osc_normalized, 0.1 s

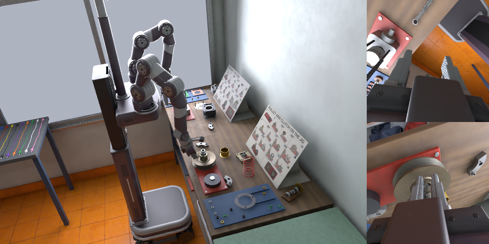R 278 -273 86, 30 25 -92, 0 96 26, 15. L 236 188 219, 1 0 -100, -87 -50 0, 57. Base. Camera 42 -1646 1188, 12 84 -53, 97 -21 -11

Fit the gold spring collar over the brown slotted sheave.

[0.001, -0.002, 0.041, 0.000, 0.000, 0.000, 0.68, 0.000, 0.000, 0.000, 0.000, 0.000, 0.000, -0.22, 0.000, 0.000, 0.000]
